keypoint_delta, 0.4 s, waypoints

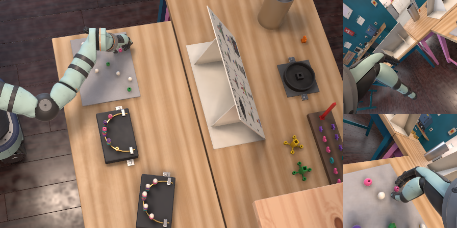R -12 1861 1012, 0 100 0, 84 0 54, 22, tips 13 22 104, 21 57 105, 6 57 105. L -310 1559 1346, 0 100 0, -94 0 -34, 81, tips 13 10 103, 18 -89 104, 3 -90 105. Base. Camera 1874, 9 92 38, 100 -9 0

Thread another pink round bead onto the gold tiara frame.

R500501499510499507491499495t500505500i499493500m500492500 L500500500
